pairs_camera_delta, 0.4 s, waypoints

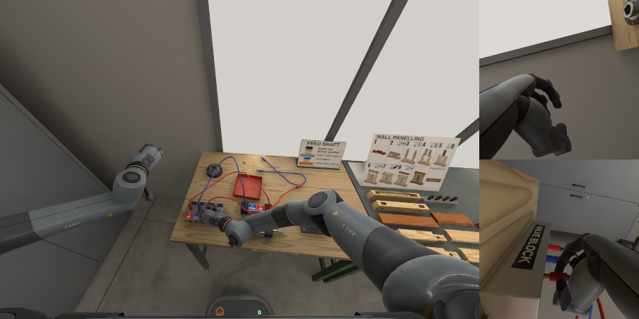R -151 226 761, -25 -34 91, -95 -10 -29, 0, tips 14 34 107, 25 56 110, 6 45 63, -14 43 56. L -380 -17 648, -69 -17 71, -59 69 -41, 14, tips 18 -25 108, 26 -68 109, 6 -44 75, -13 -40 67. Base. Camera 771, 0 -70 -71

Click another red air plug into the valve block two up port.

R: position x=+1 y=+1 z=+3 rotation rx=-0.4 ry=+0.0 rz=-0.2 grip=+1 thumb thumb_x=+5 thumb_y=+13 thumb_z=-5 index index_x=-1 index_y=-14 index_z=-8 middle middle_x=+0 middle_y=+0 middle_z=+0 ring ring_x=+0 ring_y=+0 ring_z=+0 | L: position x=+0 y=+0 z=+0 grip=+1 thumb thumb_x=+0 thumb_y=+0 thumb_z=+0 index index_x=+0 index_y=+0 index_z=+0 middle middle_x=+0 middle_y=+0 middle_z=+0 ring ring_x=+0 ring_y=+0 ring_z=-1 | base forward=-1 left=+0 turn_left=+0.0
